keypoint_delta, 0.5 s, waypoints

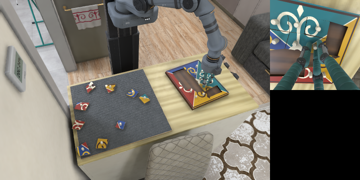R 427 884 696, 10 99 -6, 97 -11 -22, 18. Base. Camera 921, 0 81 59, 100 0 0

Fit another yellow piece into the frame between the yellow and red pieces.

R489476500475502505526497496
